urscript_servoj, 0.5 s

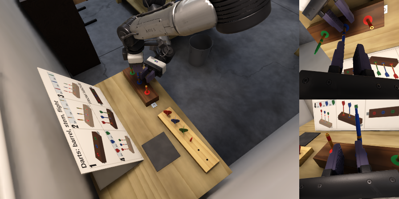R joints 29 3 -82 72 -72 -51 -70, 489 131 69, 92 40 0, 40 -92 0, 24. L joints 93 27 -123 96 89 -58 -140, 518 136 163, 0 0 -100, 46 89 0, 20. Torso joints 610. Camera 687 592 702, -21 -47 -86, -86 50 -6
servoj([0.5014, 0.0577, -1.4367, 1.2524, -1.2653, -0.8902, -1.2291]) # right
rq_move(189) # right
servoj([1.6209, 0.4742, -2.1459, 1.6722, 1.5617, -1.0152, -2.4373]) # left
rq_move(199) # left
set_torso([0.610])

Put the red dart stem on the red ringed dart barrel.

servoj([0.5539, -0.1186, -1.4501, 1.0043, -1.2890, -0.8634, -1.1438]) # right
servoj([1.6143, 0.7346, -2.1419, 1.7566, 1.4972, -1.0295, -1.6476]) # left
